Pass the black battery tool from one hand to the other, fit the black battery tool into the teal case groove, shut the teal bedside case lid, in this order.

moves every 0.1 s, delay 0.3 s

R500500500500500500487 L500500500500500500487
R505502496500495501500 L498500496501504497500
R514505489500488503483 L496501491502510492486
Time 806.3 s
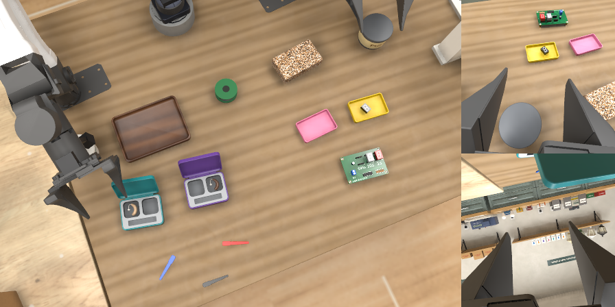C576 R443704277550536422585498553075 L577704366506554416401514502075

R521506484500483505500 L494501487503514488500
R523507482500480506486 L493501485504516487486
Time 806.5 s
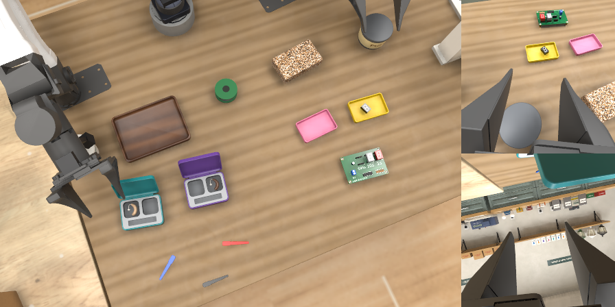C576 R443704276552537423584498555062 L576704365506554416401515503062

R524507482500480506500 L492501485504517486500
R525508481501480506487 L492502485504517486487
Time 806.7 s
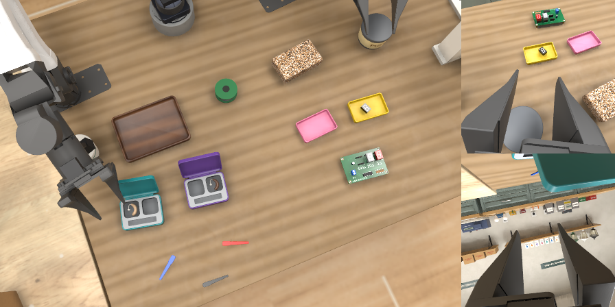C576 R447705273558539429577501563049 L575705363502556417403522512049

R525508481501480506500 L492502484504517486500
R524508482501479506500 L493502484503517486500
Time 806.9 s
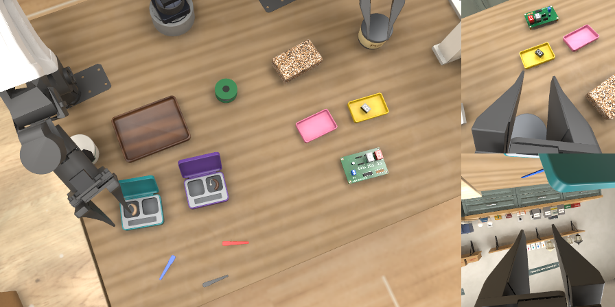C576 R453707269567542439566504575024 L573705359497558419409532526024

R523509482501479506500 L492502484501518486500
R524509483501479506500 L492502484500518487500
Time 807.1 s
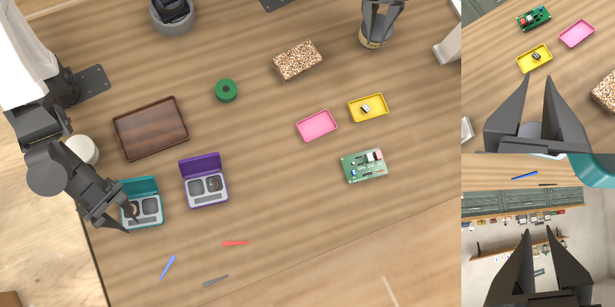C576 R457708266572544446558506581022 L572705357494560420414537534022

R523509483501480506500 L492501484500518487500
R523510483501480506500 L492501484500517486500
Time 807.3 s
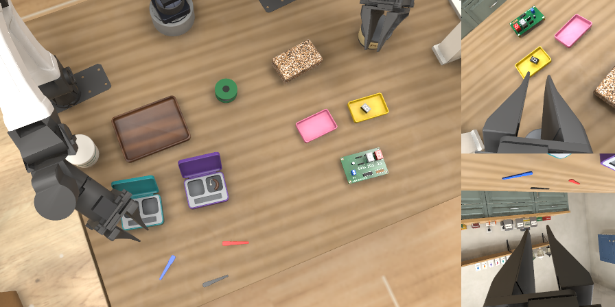C576 R461710263577547456546508589022 L571706354490561422422544544022

R523510484501480506500 L492501484499517486500
R523510483501479506500 L493501484497517487500
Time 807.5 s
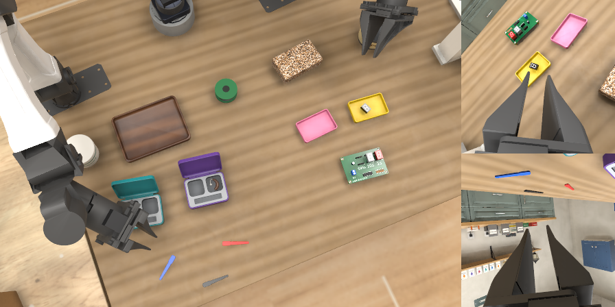C576 R465711259580550467533509594022 L569706351486562423432550553022

R522510483501479506500 L493500484496517487500
R523511484501480506500 L492501484495517487500
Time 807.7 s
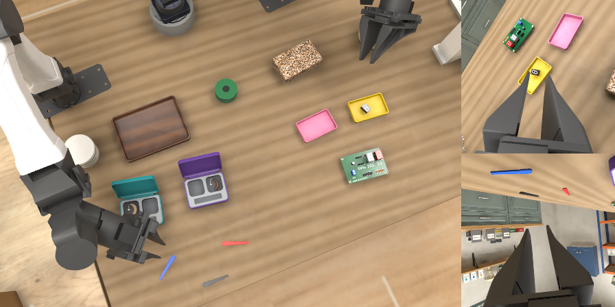C576 R470713256581554478520510597022 L567706348484563424443556559022

R524512484501480506500 L492501483494517486500
R523512484501480506500 L493501483493517486500
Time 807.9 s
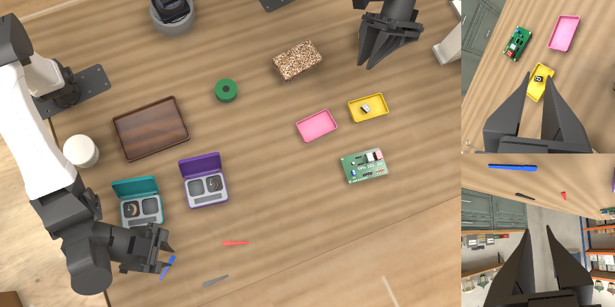C576 R474715252582557489507510599022 L566706345480563425454562564022

R521513485501480506500 L493501484493516487500
R520514487501480506500 L491502484493516487500
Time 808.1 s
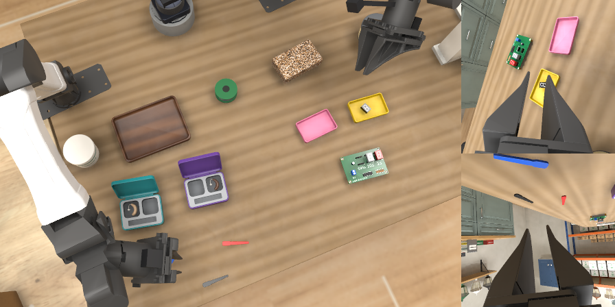C576 R479717249580560499493510599022 L564706342477562425467568566022

R516517490502483505500 L491502484493516487500
R513519493502487504500 L491501484493517487500
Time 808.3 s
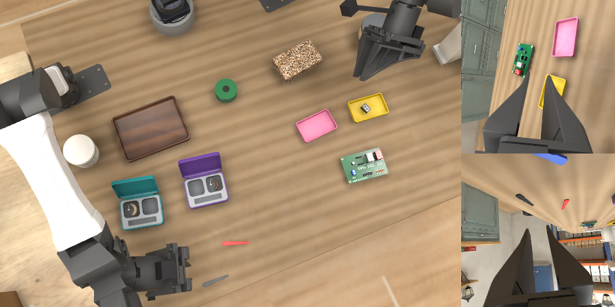C576 R483719246577563510480509598022 L563706339474560425481573565022

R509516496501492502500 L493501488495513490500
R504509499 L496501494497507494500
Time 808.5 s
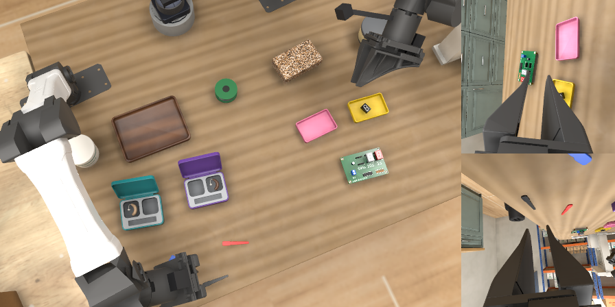C576 R486722243573566519468508595022 L561707336472559425494577563022

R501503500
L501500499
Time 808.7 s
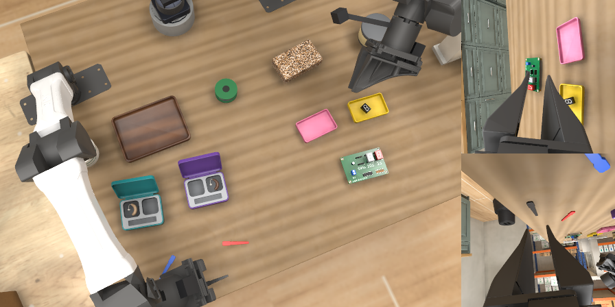C576 R488725242571567524463507592022 L560707334469559425505580560022

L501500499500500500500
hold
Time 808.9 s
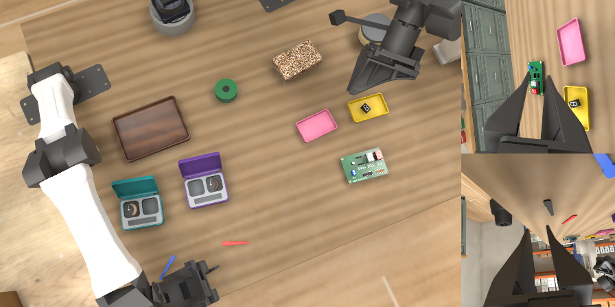C576 R488726242570567524462507592022 L559707333468558425508580559022

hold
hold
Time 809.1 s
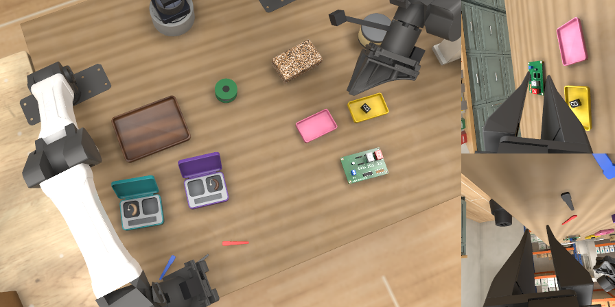C576 R488726242570567524462507592022 L559707333468558425508580559022

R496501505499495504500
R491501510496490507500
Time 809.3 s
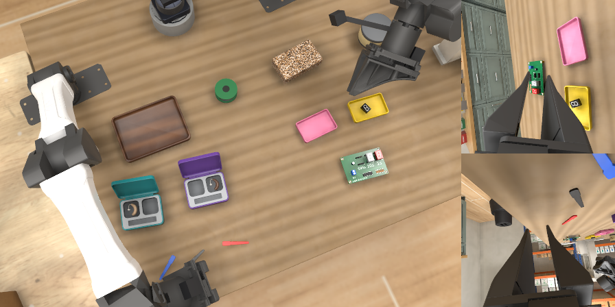C576 R488726242570567524462507592022 L559707333468558425508580559022

R488501512495487509500
R488501512494486509500
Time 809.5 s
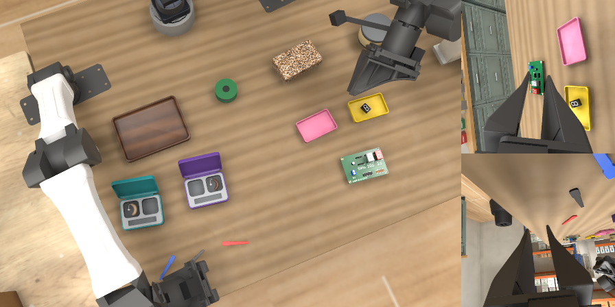C576 R488726242569568525460507591022 L559707333468558425508580559022

R488501512494486509500
R487502513494486509500
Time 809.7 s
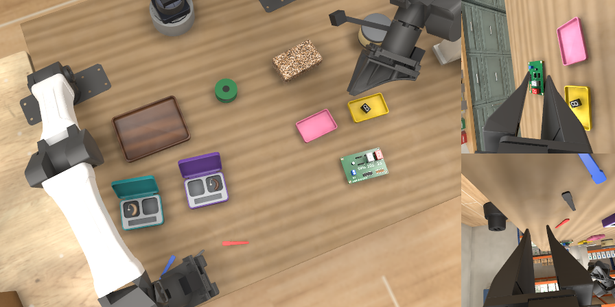C576 R486726245563573528452507588022 L559707333468558425508580559022

R487501513494487508500
R488500511495488507500
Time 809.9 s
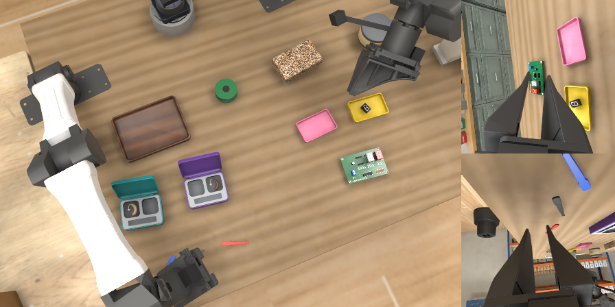C576 R483727248554578531442507581022 L559707333468558425508580559022

R492500507497492505500
hold
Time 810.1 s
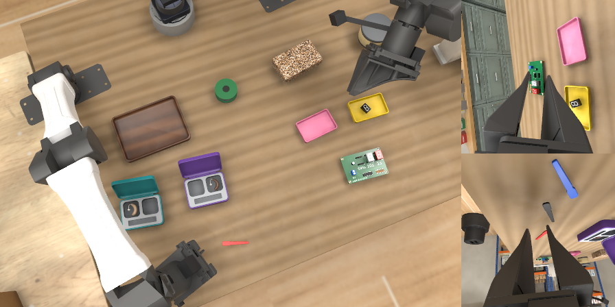C576 R481727250548581532437507577022 L559707333468558425508580559022

R499499501499499501500
R500499500
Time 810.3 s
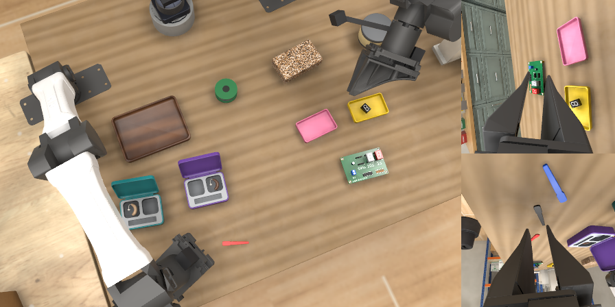C576 R479727251543584533431506573022 L559707333468558425508580559022

hold
R500501500500500500494
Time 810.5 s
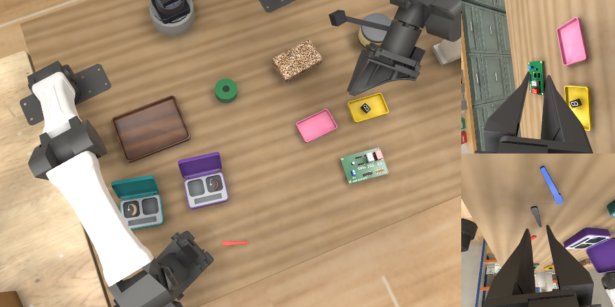C576 R479727251543584533431506572022 L559707333468558425508580559022

R501506500499500500500
R502512501
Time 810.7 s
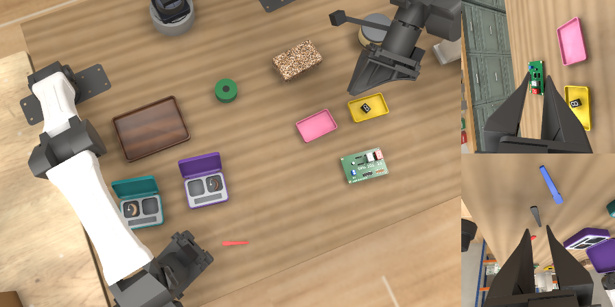C576 R479727251543584533431506572022 L559707333468558425508580559022

R502516500498501500500
R501515500
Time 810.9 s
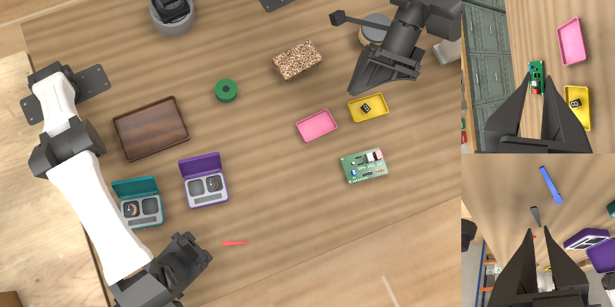C576 R479728251543584533431506572016 L559707333468558425508580559022

R500511500
R500506500
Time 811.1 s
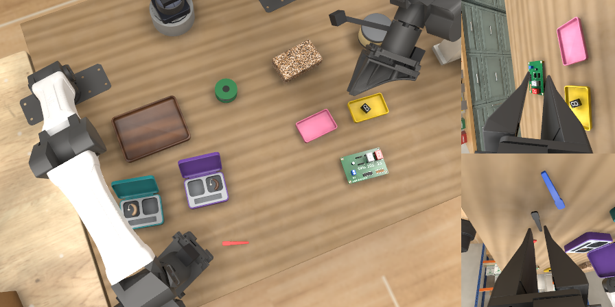C576 R480731251543585532432507573016 L559707333468558425508580559022

R500503500
R500502500500500500492
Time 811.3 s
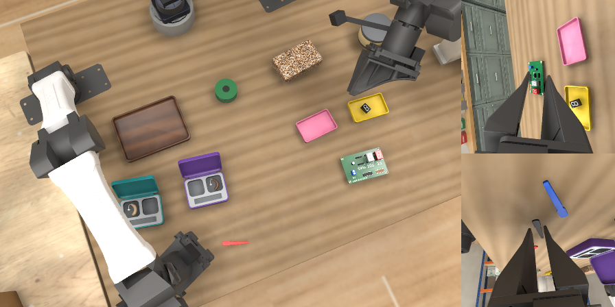C576 R480733252543585531432508573016 L559707333468558425508580559022

hold
hold
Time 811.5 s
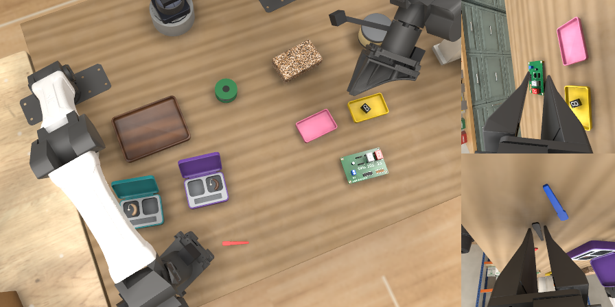C576 R480733252543585531432508573016 L559707333468558425508580559022

R501501499499500500497
hold
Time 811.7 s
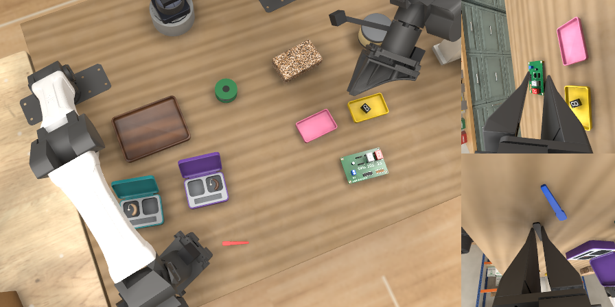C576 R480733252543585532432507573008 L559707333468558425508580559022

hold
hold
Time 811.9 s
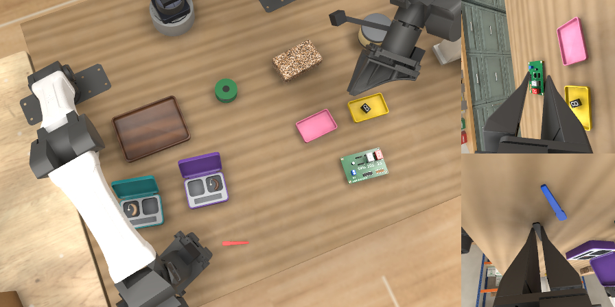C576 R480733252543585532432507573008 L559707333468558425508580559022

hold
R503492501500501500500 L497501495497506496500
R507482506500502500500 L493503490494512492500
R517476515500505500500 L491504487492515489500
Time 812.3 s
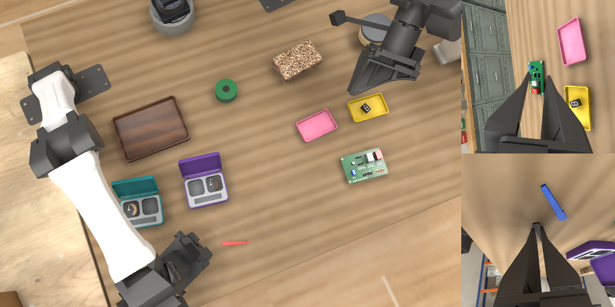C576 R480733252543585532432507573008 L559707333468558425508580559022

R527478525501507500500 L491504487491516489500
R533484533502508500500 L492503487491516489500
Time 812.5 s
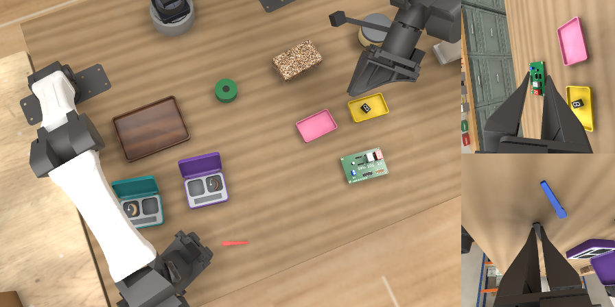C576 R481731253543585531433507574008 L558708331465558426516581556022

R535491538502508500500 L492503487491516489500
R538496539502508499500 L491504487491516489500
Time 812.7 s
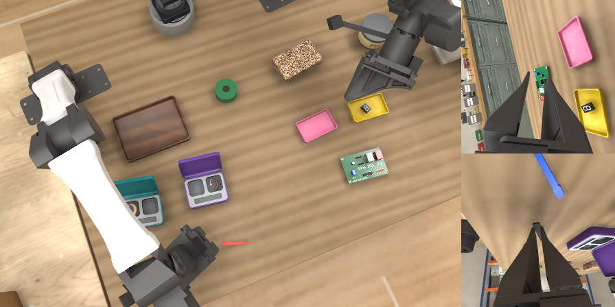C576 R486726257545584530436507576008 L557708329462556426527583549022

R538499539501508500500 L491505487491516489500
R538501539501508500500 L491504487491516489500
